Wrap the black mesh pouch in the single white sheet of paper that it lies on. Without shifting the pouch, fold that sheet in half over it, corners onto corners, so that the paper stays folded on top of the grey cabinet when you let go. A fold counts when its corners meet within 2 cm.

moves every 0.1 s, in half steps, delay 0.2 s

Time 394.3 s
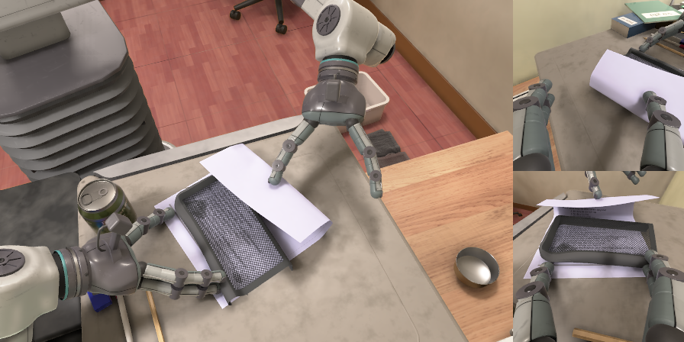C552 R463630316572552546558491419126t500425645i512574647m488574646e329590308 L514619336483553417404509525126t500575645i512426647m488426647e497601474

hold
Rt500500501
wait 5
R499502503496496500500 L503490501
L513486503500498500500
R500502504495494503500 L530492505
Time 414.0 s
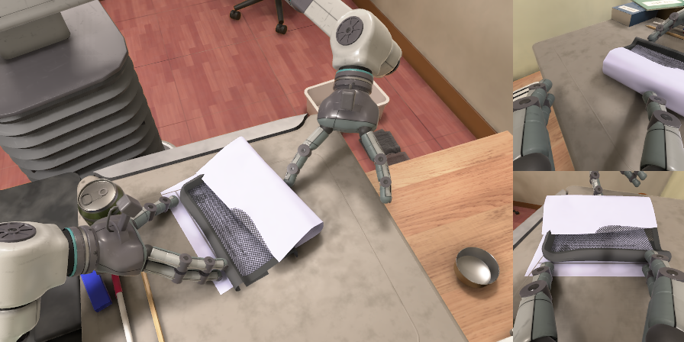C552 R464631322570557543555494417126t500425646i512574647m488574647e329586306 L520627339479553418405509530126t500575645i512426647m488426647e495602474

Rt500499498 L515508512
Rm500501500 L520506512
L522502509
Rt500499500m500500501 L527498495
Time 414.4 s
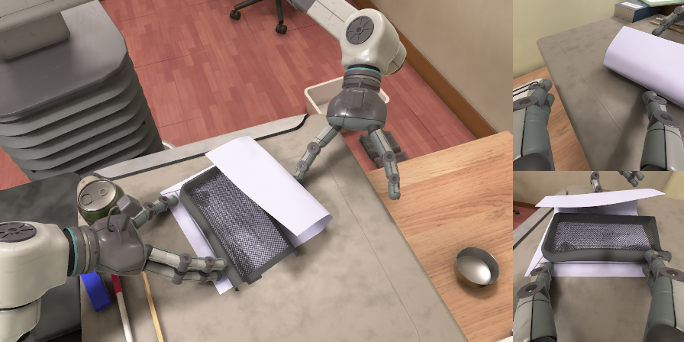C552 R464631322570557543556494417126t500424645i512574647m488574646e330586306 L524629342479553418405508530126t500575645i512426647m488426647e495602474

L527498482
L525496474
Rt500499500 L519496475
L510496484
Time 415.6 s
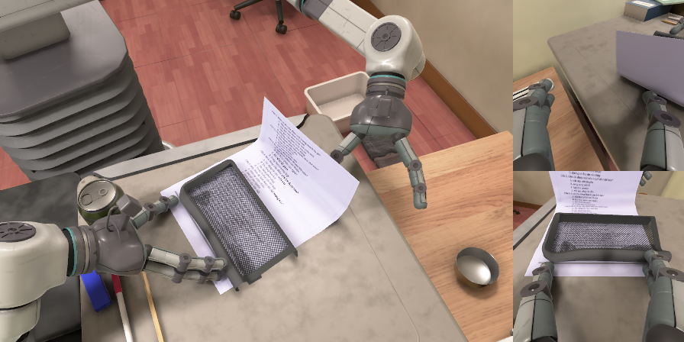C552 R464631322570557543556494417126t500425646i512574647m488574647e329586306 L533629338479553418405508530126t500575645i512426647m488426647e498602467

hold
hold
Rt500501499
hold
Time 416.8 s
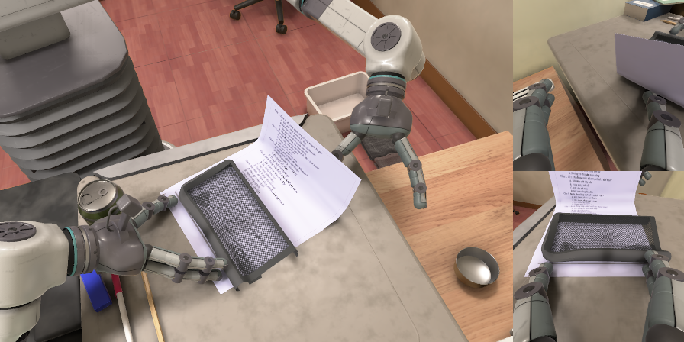C552 R464631322570557543556494417126t500424644i512574647m488574647e329586306 L533629338479553418405508530126t500575645i512426647m488426647e498602467

hold
hold
hold
hold
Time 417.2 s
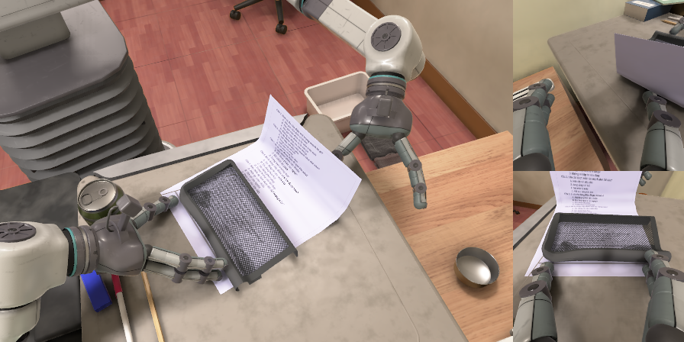C552 R464631322570557543556494417126t500424646i512574647m488574647e330586306 L533629338479553418405508530126t500575645i512426647m488426647e498602467

hold
R496488502492500502500
R497472504488498506500
R504466507483492506500t500502500
R509474513483484506500t500499499
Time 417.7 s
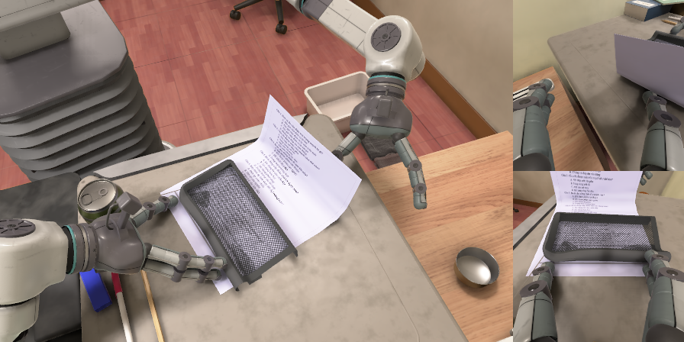C552 R464630322569559542556493417126t500426646i512574647m488574647e329585305 L533629337479553418405508530126t500575645i512426647m488426647e498603467

R513482516483480506500
R513486516483480506500
R507492510488488504500
Rt500499500
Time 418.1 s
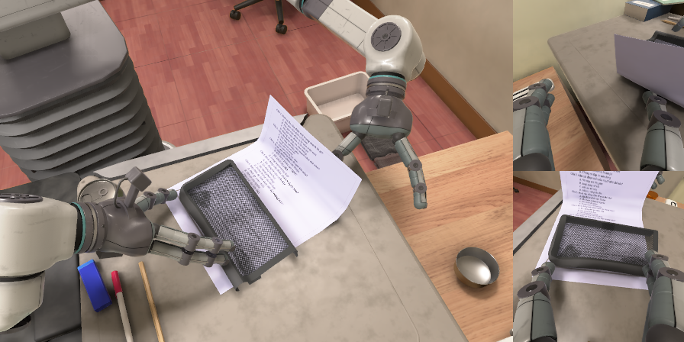C552 R466626324563566541564487424126t500426646i512574647m488574647e335579302 L533629338479553418405508530126t500575645i512426647m488426647e498602467

hold
hold
hold
hold
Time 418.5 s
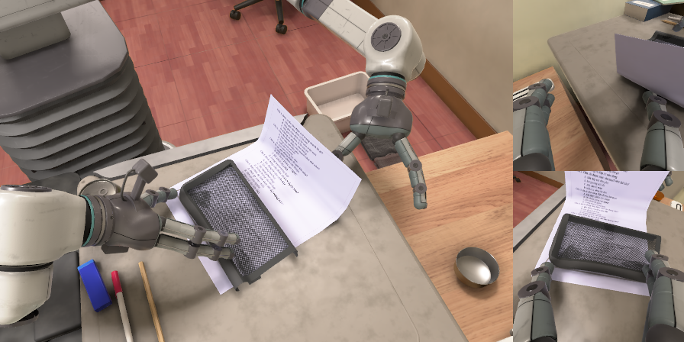C552 R467625325560569541568484428126t500425646i512574647m488574647e338577301 L533629337479553418405508530126t500575645i512426647m488426647e498602467

hold
Rt500493496m500507497
Rt500484490m500519490
Rt500482488m500519490
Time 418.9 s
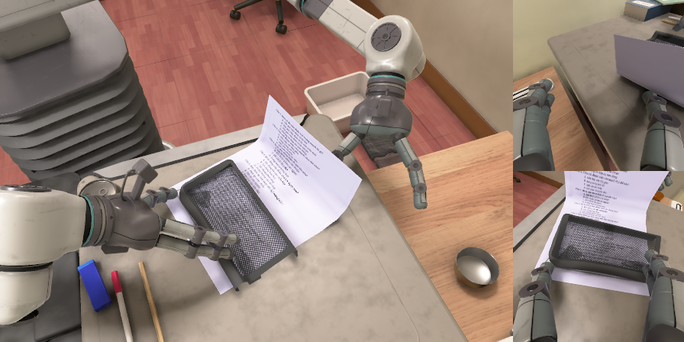C552 R467625325560569541568484428126t500425646i512574647m488574647e338577301 L533629337479553418405508530126t500575645i512426647m488426647e498602467

Rm500518488
Rm500513490
Rt500497498
hold
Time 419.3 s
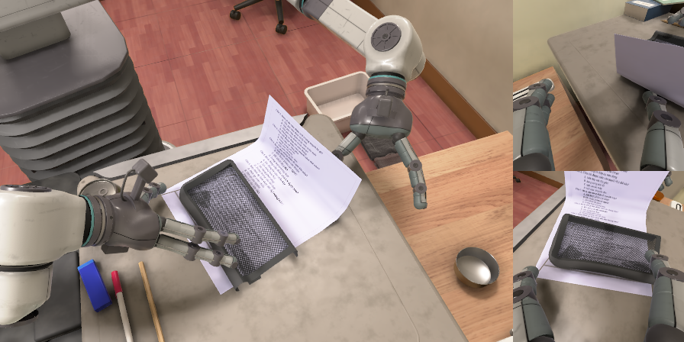C552 R467625325560569541568484428126t500407634i512574647m488595635e338577301 L533629337479553418405508530126t500575645i512426647m488426647e498602467

hold
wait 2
R508500512497488504500
R521504523496478505500
R529508530495472507500
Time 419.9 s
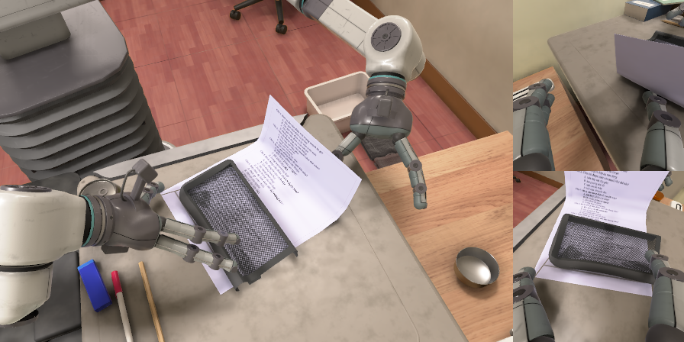C552 R467625325560569541568484428126t500405633i512574647m488602630e338577301 L533629337479553418405508530126t500575645i512426647m488426647e498602467

R525510528495474507500
R514512520495480503500
R504516512496488497500
R497516504495496494500 Le495508491
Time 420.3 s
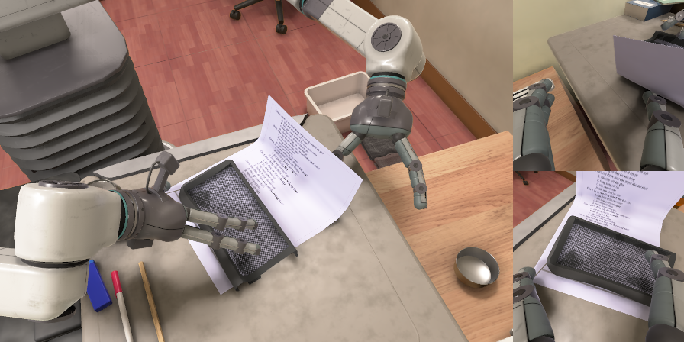C552 R472627330549573548580486441126t500405633i512574647m488602630e349577304 L533630337479553418405508529126t500575645i512426647m488426647e498602467

R496510502494500492500 L496496500
R498504501 L489498497
Rt500502501 L482496491
Rt500503502 L478496489
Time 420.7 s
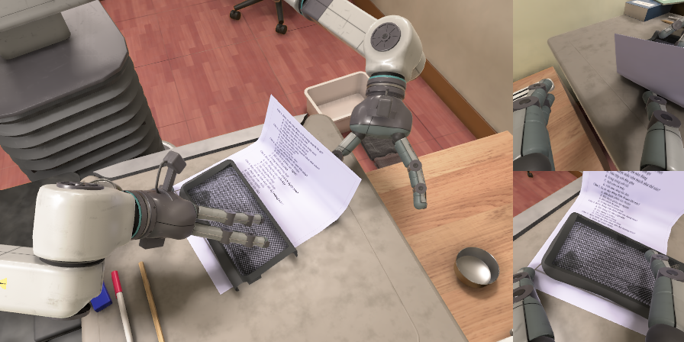C552 R472630332548573548582481446126t500404632i512574647m488602630e350578305 L533629337479553418405509530126t500575645i512426647m488426647e497603467

R496506502t500504503 L480494488
R496506502498500496500t500506504 L481490489
Rt500507505 L481486489
Rt500507505 L482482491
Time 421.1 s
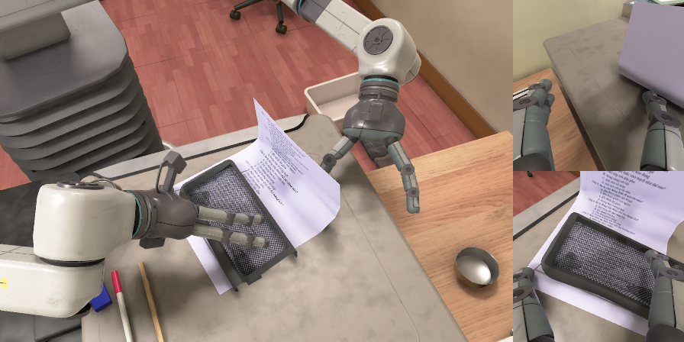C552 R473630332548573549582482446126t500404632i512574647m488602630e351578305 L530629336479553418405508530126t500575645i512426647m488426647e497604466

R498504501t500507506 L483482493
L487484496
L488484495
Rt500505503
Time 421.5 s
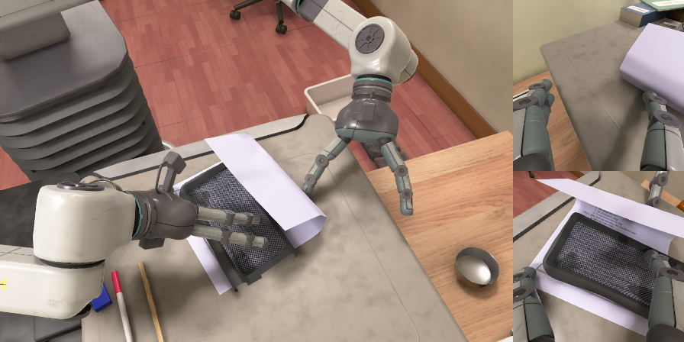C552 R472630332547573549583483446126t500405633i512574647m488602630e351578305 L526627333479553418405509529126t500575645i512426647m488426647e497603466

Rt500504502
Rt500502500
Rt500501499
Rt500501499
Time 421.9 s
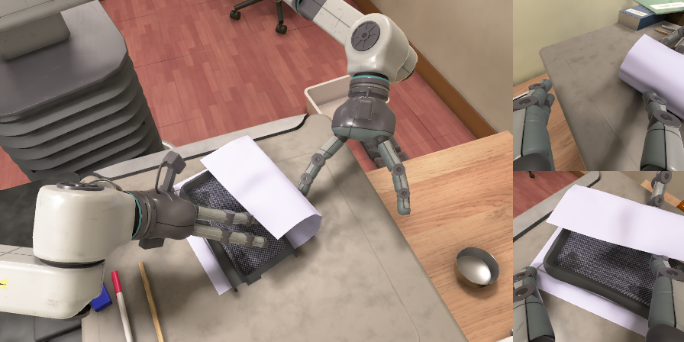C552 R472630332547573549583483446126t500406634i512574647m488602630e351578305 L525625333479553418405509530126t500575645i512426647m488426647e498603466

hold
Rt500503503
Rt500504505
Rt500508508
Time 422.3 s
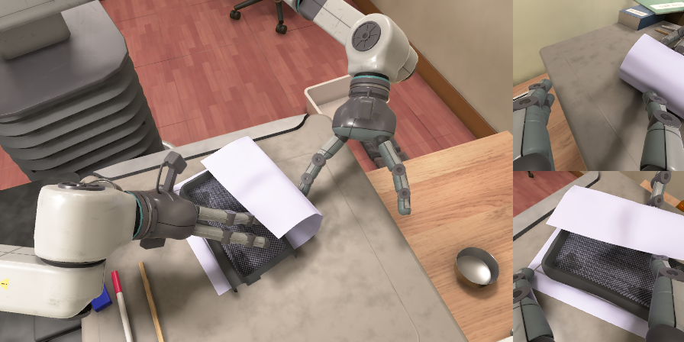C552 R473630332548573549582483446126t500404631i512574647m488602630e351578305 L525625333479553418405508530126t500575645i512426647m488426647e498603466

Rt500509508
hold
Rt500507505
Rt500502501
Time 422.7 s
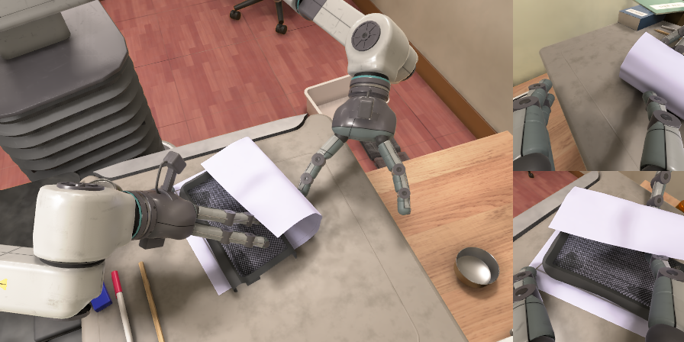C552 R472630332547573549582483446126t500406634i512574647m488602630e351578305 L525625333479553418405509530126t500575645i512426647m488426647e498603466

Rt500496496
Rt500492492
Rt500491490
Rt500494493
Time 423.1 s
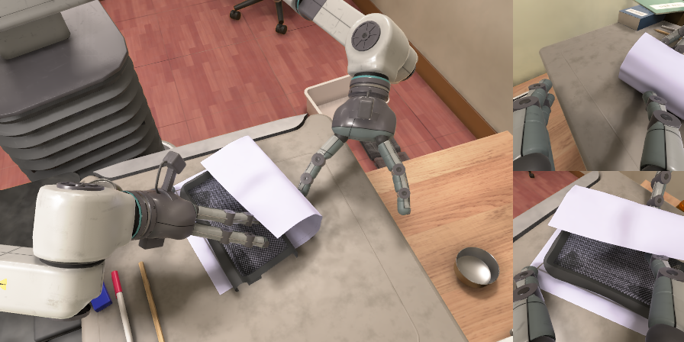C552 R472630332547573549582483446126t500406634i512574647m488602630e351578305 L525625333479553418405508530126t500575645i512426647m488426647e498603466

Rt500499498
Rt500506506
Rt500513512
Rt500512511
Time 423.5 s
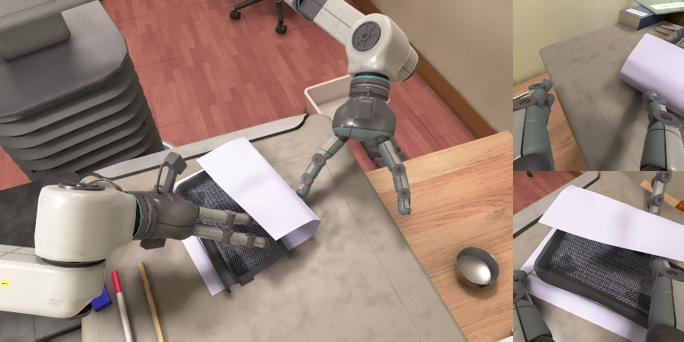C552 R473630332548573549582482446126t500398626i512574647m488602630e350579305 L525625333479553418405508530126t500575645i512426647m488426647e498603466

Rt500513511
Rt500516511
Rt500515510
Rt500512507
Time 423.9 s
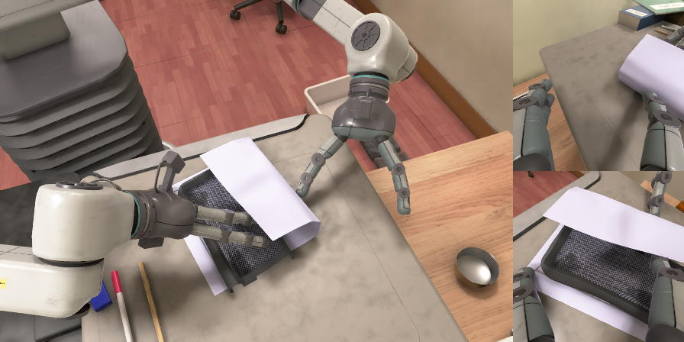C552 R472630332548573549582483446126t500404633i512574647m488602630e350578305 L525625333479553418405509530126t500575645i512426647m488426647e498603466

Rt500506503
Rt500499498
Rt500494494
Rt500492492
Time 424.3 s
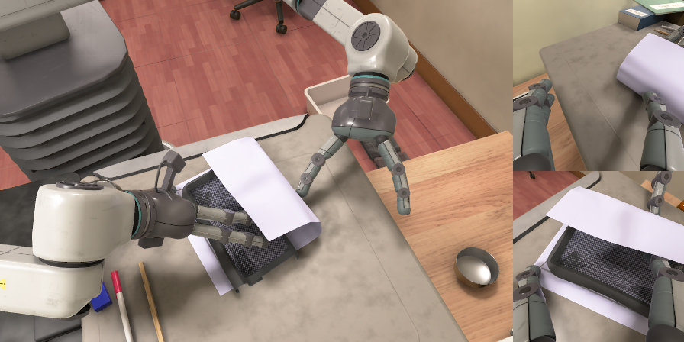C552 R472629332547573550583484446126t500410637i512574647m488602630e351578305 L525625333479553418405508530126t500575645i512426647m488426647e498603466

Rt500491491
Rt500493494
Rt500497499
Rt500506507
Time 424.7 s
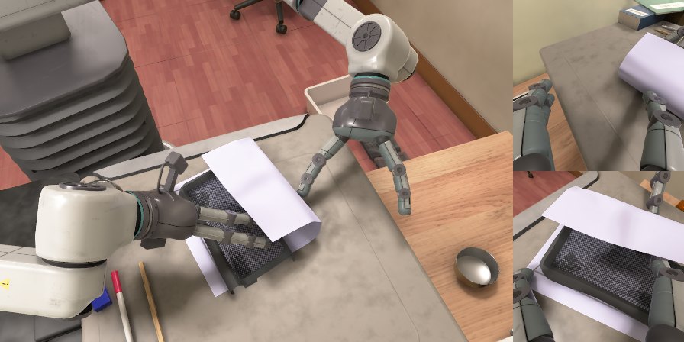C552 R473630332548573549582483446126t500402629i512574647m488602630e351578305 L525625333479553418405508529126t500575645i512426647m488426647e498603466

Rt500512511
Rt500513511
Rt500515512
Rt500517511
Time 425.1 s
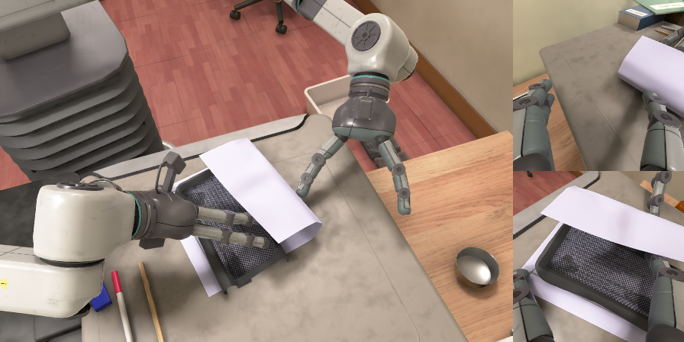C552 R472630332548573549582482446126t500399628i512574647m488602630e350578305 L525625333479553418405509530126t500575645i512426647m488426647e498603466

Rt500514509
Rt500505503
Rt500498498
Rt500493493
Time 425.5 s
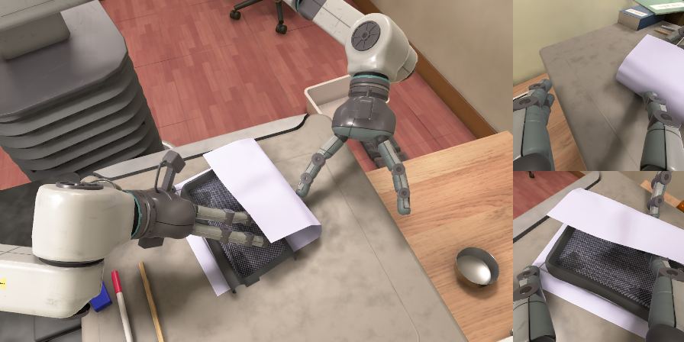C552 R472629332547573549583483446126t500409637i512574647m488602630e351578305 L525625333479553418405508530126t500575645i512426647m488426647e498603466

Rt500489489
Rt500492491
Rt500496495
Rt500500499
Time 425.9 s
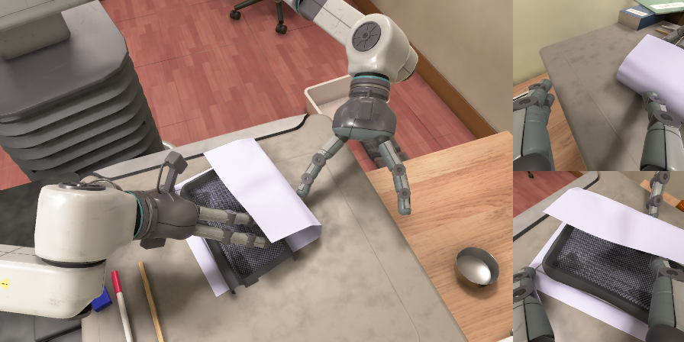C552 R473630332548573549582483446126t500403631i512574647m488602630e351578305 L525625333479553418405508529126t500575645i512426647m488426647e498603466

Rt500506506
Rt500512511
Rt500512511
Rt500512511
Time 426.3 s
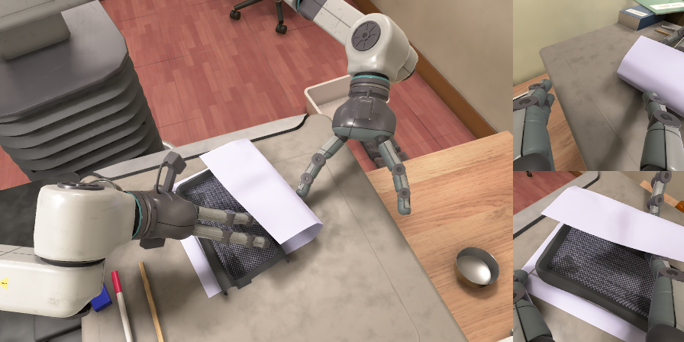C552 R473630332548573549582482446126t500399626i512574647m488602630e350578305 L525625333479553418405509530126t500575645i512426647m488426647e498603466

Rt500513510
Rt500513510
Rt500512507
R500506500t500505503
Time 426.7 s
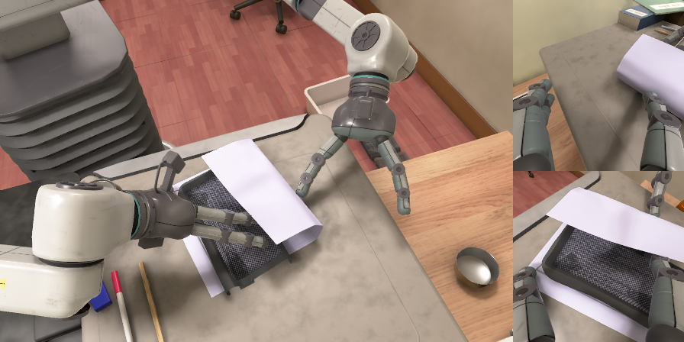C552 R472630332547573549582483446126t500405634i512574647m488602630e350578305 L525625333479553418405509530126t500575645i512426647m488426647e498603466

Rt500495496
Rt500491492
Rt500489489
hold
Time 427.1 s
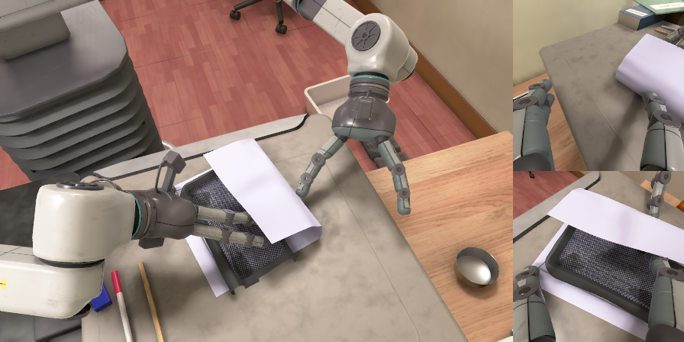C552 R472630332547573549582483446126t500407636i512574647m488602630e351578305 L525625333479553418405508530126t500575645i512426647m488426647e498603466

Rt500497495
Rt500502500
Rt500509508
Rt500514512
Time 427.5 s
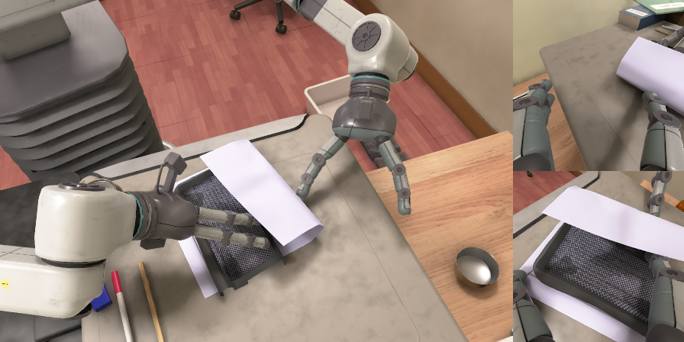C552 R473631332548573549582482446126t500397626i512574647m488602630e350579305 L525625333479553418405508529126t500575645i512426647m488426647e498603466

Rt500512511
Rt500512511
Rt500513510
Rt500514510
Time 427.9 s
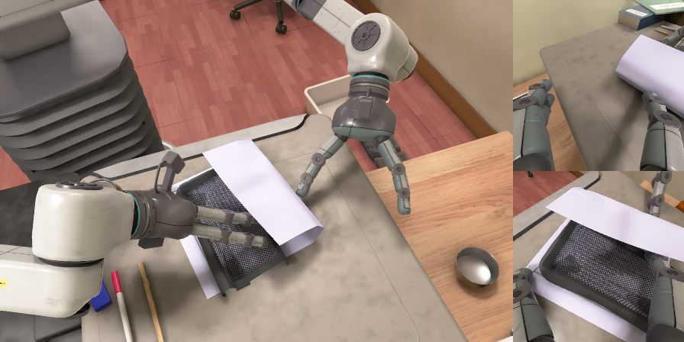C552 R472630332548573549582482446126t500403631i512574647m488602630e350578305 L525625333479553418405509530126t500575645i512426647m488426647e498603466

Rt500513508
Rt500507504
Rt500500499
Rt500494494
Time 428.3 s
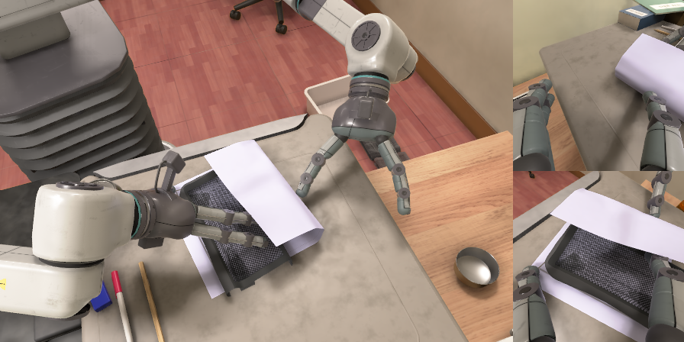C552 R472630332547573549583483446126t500408636i512574647m488602630e351578305 L525625333479553418405508530126t500575645i512426647m488426647e498603466

Rt500492492
Rt500492492
Rt500494494
Rt500498499
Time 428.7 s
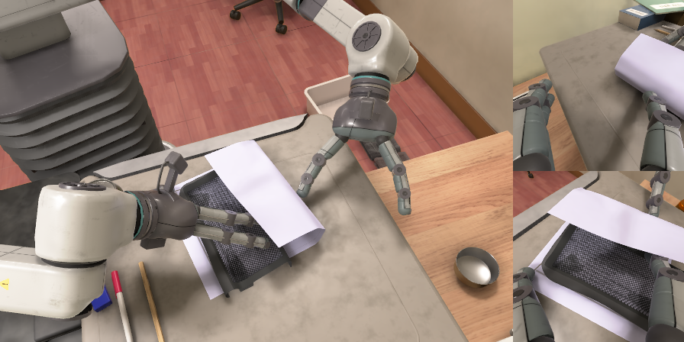C552 R473630332548573549582483446126t500403630i512574647m488602630e351578305 L525625333479553418405508529126t500575645i512426647m488426647e498603466

Rt500504505
Rt500511511
Rt500512511
Rt500515512
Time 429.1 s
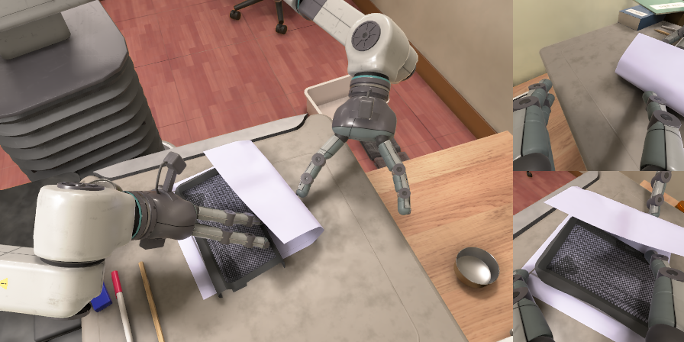C552 R472630332548573549582482446126t500399628i512574647m488602630e350578305 L525625333479553418405509530126t500575645i512426647m488426647e498603466

Rt500517511
Rt500510507
Rt500501500
Rt500494494
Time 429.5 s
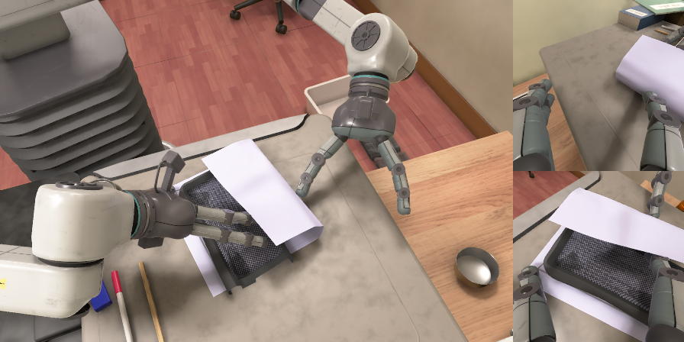C552 R472630332547573549583483446126t500408637i512574647m488602630e350578305 L525625333479553418405509530126t500575645i512426647m488426647e498603466

Rt500488489
Rt500490490
Rt500495494
hold
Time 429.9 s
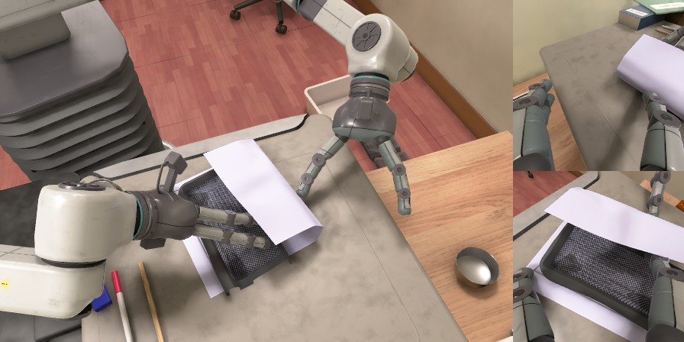C552 R473630332548573549582483446126t500400629i512574647m488602630e351578305 L525625333479553418405508529126t500575645i512426647m488426647e498603466

Rt500507505
R493500495500506496500t500514511 L489490497
R490500489502514495500t500514512 L483484493
R488502486502520495500t500512511 L478482489
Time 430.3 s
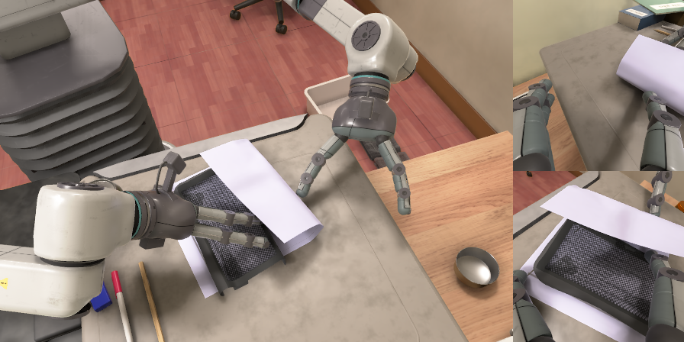C552 R472630332548573548582482446126t500399626i512574647m488602630e350579305 L525625333479553418405508529126t500575645i512426647m488426647e498603466

R489504488502520495500t500512511 L480486488
R489506488501520493500t500513510 L480488488
R490506489501520493500t500513509 L481490489
R491506491501518493500t500507504 L479490490
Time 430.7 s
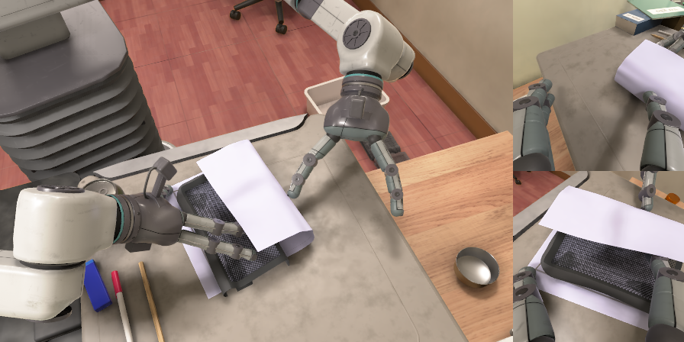C552 R470630329555571545574483435126t500406635i512574647m488602630e345579304 L521622330479553418405509529126t500575645i512426647m488426647e498602465

R492508493500516491500t500499499 L482492491
R495508494t500492493 L488494495
Rt500489489
Rt500490490
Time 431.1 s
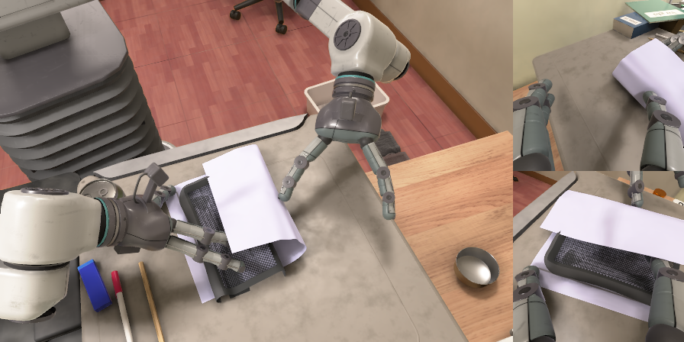C552 R469630327561568540566484427126t500407635i512574647m488602630e340580303 L518621328479553418405508529126t500575645i512426647m488426647e499602465

Rt500495494
Rt500500498
Rt500507505
Rt500514512
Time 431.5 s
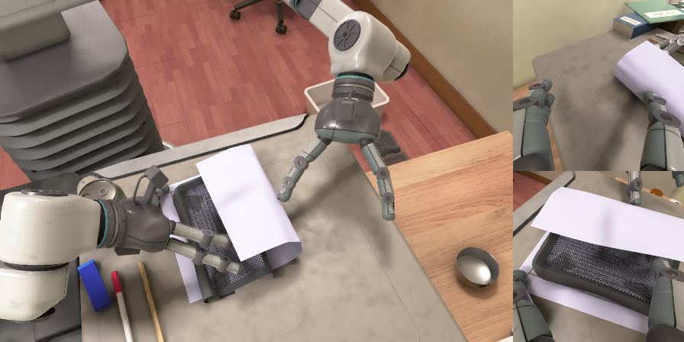C552 R469631327562568539565482426126t500398626i512574647m488602630e339580303 L518621328479553418405508529126t500575645i512426647m488426647e499602465

Rt500512511
Rt500512511
Rt500513510
Rt500513510
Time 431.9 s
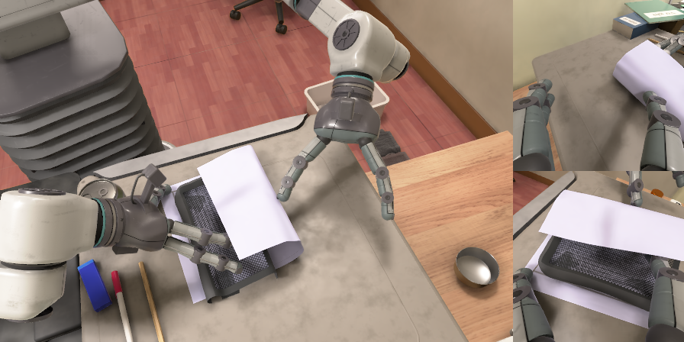C552 R468630327562568540566483427126t500403631i512574647m488602630e339580303 L517621328479553418405509530126t500575645i512426647m488426647e499602464

R502504499495502496500t500513510
Rt500511507
Rt500505503
Rt500495495
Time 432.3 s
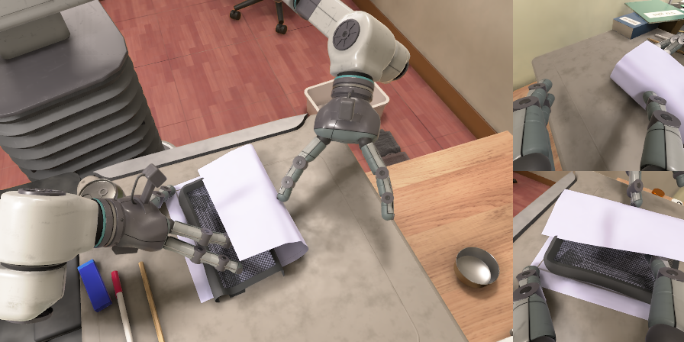C552 R468630327561568540566484427126t500409637i512574647m488602630e339580303 L517621328479553418405508530126t500575645i512426647m488426647e499602464

Rt500490491
R498506501t500489489
Rt500493492
Rt500498496
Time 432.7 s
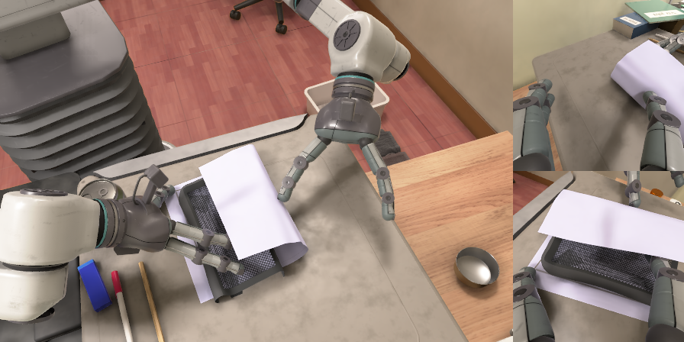C552 R469630327562568540565483426126t500403631i512574647m488602630e339580303 L518621328479553418405508529126t500575645i512426647m488426647e499602464

Rt500503502
Rt500510509
Rt500512511
Rt500512511
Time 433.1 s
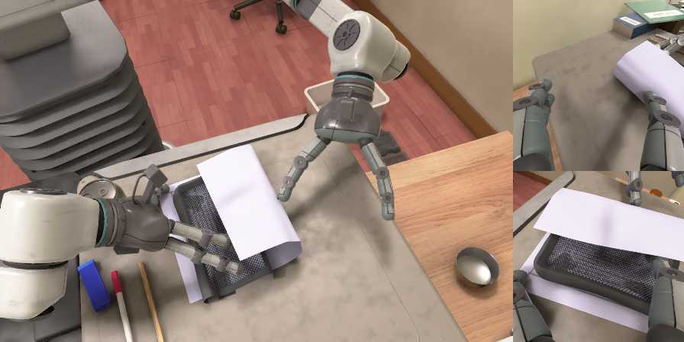C552 R469630327562568539565482426126t500399626i512574647m488602630e338580303 L518621328479553418405509530126t500575645i512426647m488426647e499602465

Rt500512511
Rt500513510
Rt500514509
Rt500508505
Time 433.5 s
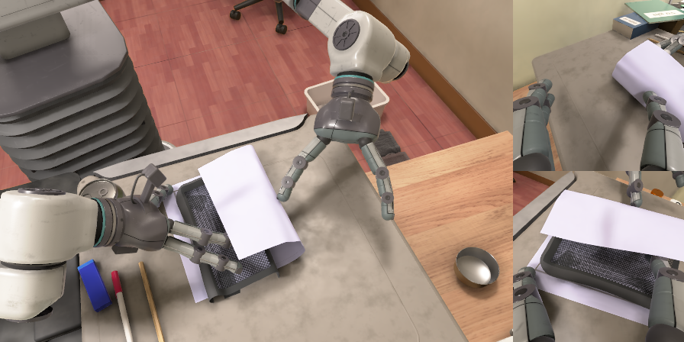C552 R468630327562568540566483426126t500405634i512574647m488602630e339580303 L517621328479553418405509530126t500575645i512426647m488426647e499602464

Rt500502501
Rt500497497
Rt500493493
Rt500491490
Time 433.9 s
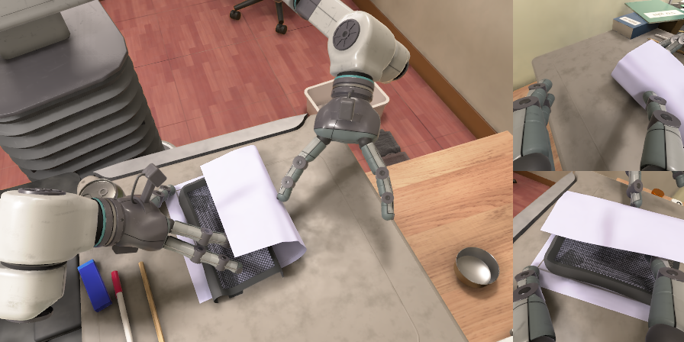C552 R468630327561568540566484426126t500408636i512574647m488602630e339580303 L517621328479553418405508530126t500575645i512426647m488426647e499602464

Rt500493492
hold
Rt500503503
Rt500510510
